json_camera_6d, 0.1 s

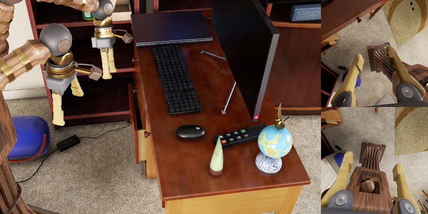R -241 -3 1094, -2 72 69, -29 66 -69, 100. L -173 -122 1418, 7 93 36, -12 36 -93, 60. Camera 1208, 2 -72 -70
{"right": {"position": [-0.241, -0.003, 1.094], "rotation": [0.958, 0.210, -0.194, -0.285, 0.662, -0.693], "gripper": 0.100}, "left": {"position": [-0.173, -0.122, 1.418], "rotation": [0.991, -0.022, -0.132, -0.115, 0.361, -0.925], "gripper": 0.060}}

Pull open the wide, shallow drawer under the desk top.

{"right": {"position": [-0.241, -0.003, 1.094], "rotation": [0.958, 0.210, -0.194, -0.285, 0.661, -0.694], "gripper": 0.100}, "left": {"position": [-0.151, -0.077, 1.454], "rotation": [0.988, -0.134, -0.081, -0.055, 0.190, -0.980], "gripper": 0.060}}
